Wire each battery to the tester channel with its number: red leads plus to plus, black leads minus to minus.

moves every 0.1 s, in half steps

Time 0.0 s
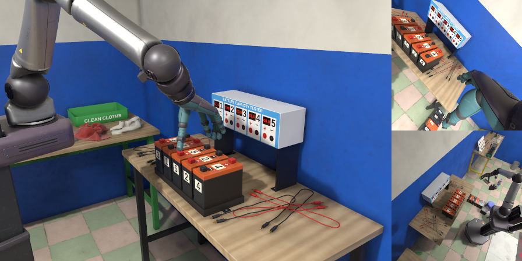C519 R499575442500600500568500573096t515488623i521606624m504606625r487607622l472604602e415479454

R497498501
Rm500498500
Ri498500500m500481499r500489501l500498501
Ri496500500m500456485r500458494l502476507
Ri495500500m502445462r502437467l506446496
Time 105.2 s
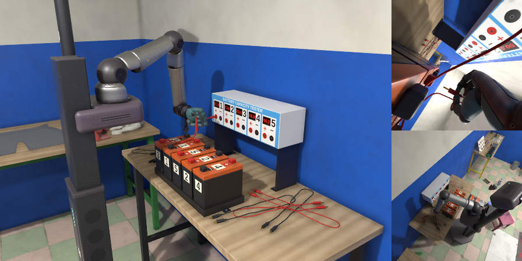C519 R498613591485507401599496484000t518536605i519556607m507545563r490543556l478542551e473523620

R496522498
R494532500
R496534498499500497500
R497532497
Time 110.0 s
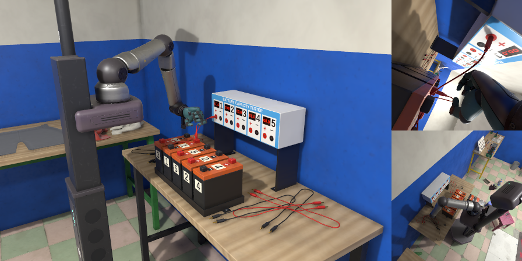C519 R496618609493517402599490491008t517530606i518564608m506543574r490541566l479539559e461527630

R476466607547466527500
R481474611550464532500e477406473
R489482613549464534500
R496490613548462535500
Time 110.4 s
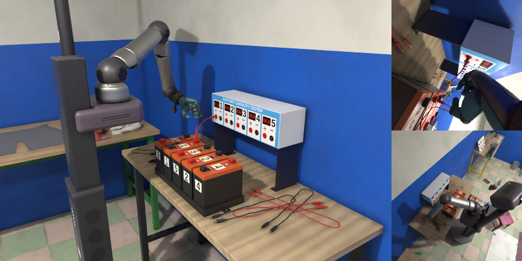C519 R494615629507544410599509512008t517530606i518564608m506543574r490541566l479539559e457512626

R502498614548462535500
R506504615548462535500
R509510617546464535500
R513514614545466532500
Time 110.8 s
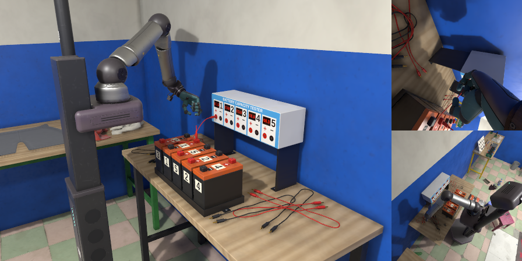C519 R494616645512563424593520532008t517530606i518564608m506543574r490541566l479539559e459504620

R515516604540470528500
R515516589536474524500
R512514568528480516500
R508510549521486511500
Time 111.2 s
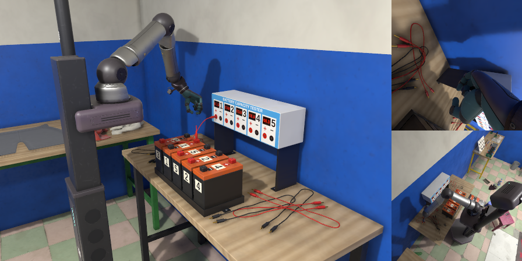C519 R496619661513578439583525549008t517530606i518564608m506543574r490541566l479539559e464504617

R505506528
R503502514507496503500
R501500503
hold
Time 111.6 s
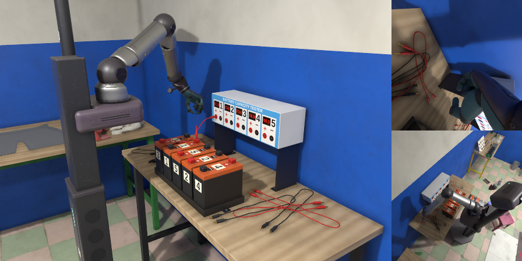C519 R497620665512582444581525554008t517530606i518564608m506543574r490541566l479539559e465505617

hold
hold
R499502497
R499514497e497516503
R499532497e497534503
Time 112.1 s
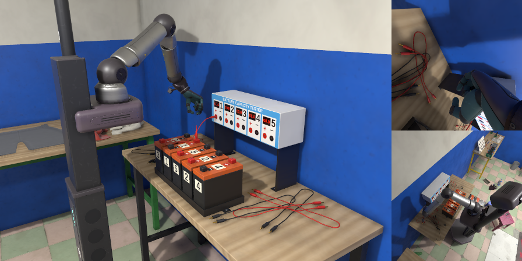C519 R497622665512582444581524554008t517530606i518564608m506543574r490541566l479539559e465505617

R499552497e497552503
R499566497e500564504
R500566496e500566504
R500564496e501564503
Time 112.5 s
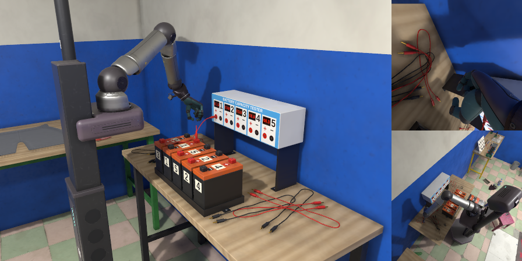C519 R497631665512582444581525554008t517530606i518564608m506543574r490541566l479539559e465514617

R500560496e499562502
R499558497e499562502
R499554497e500558500
R499542497e500550496
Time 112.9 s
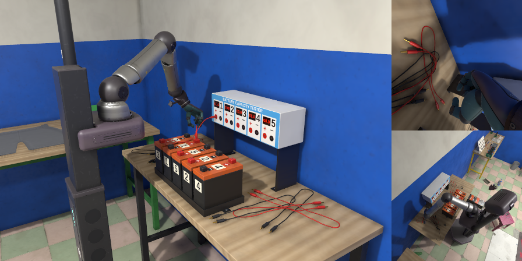C519 R497641665512582444581525554008t517530606i518564608m506543574r490541566l479539559e465523617

Re500532496
hold
hold
hold
R500500500
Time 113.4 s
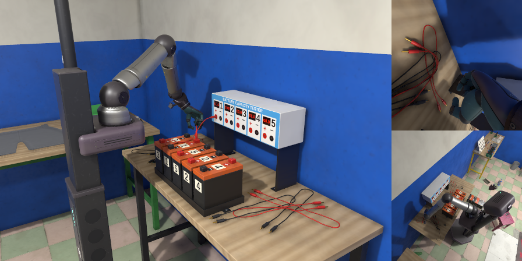C519 R497643665512582444581524554008t517530606i518564608m506543574r490541566l479539559e465527617

R502502512505498504500
R504506528509494508500
R509514551519490517500
R515522573528484525500
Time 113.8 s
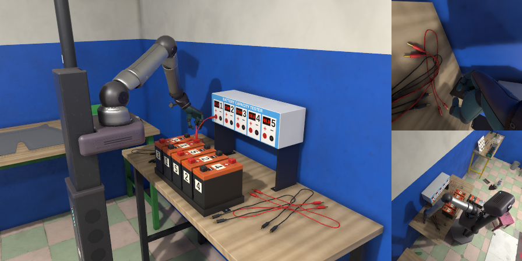C519 R497643668511584446579525556008t517530606i518564608m506543574r490541566l479539559e466528616

R522532596537480531500
R528540609544476534500
R536546621552474531500
R541548624554472525500
